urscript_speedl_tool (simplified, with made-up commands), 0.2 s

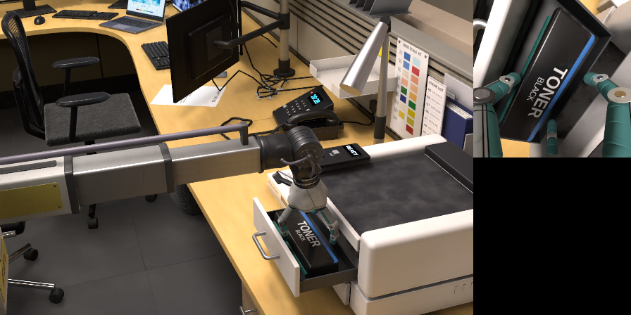R 145 864 1242, 10 98 18, 95 -15 27, 111, tips 0 -64 147, 55 32 147, -55 32 146. Camera 1019, -2 47 88, 100 4 0

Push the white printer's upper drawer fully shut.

speedl(in_tool([0.015, 0.017, -0.099, -0.02, 0.01, 0.00]), a=5)
rq_move(55)
set_thumb([0.000, 0.000, 0.000])
set_index([0.000, 0.000, 0.000])
set_middle([0.000, 0.000, 0.000])
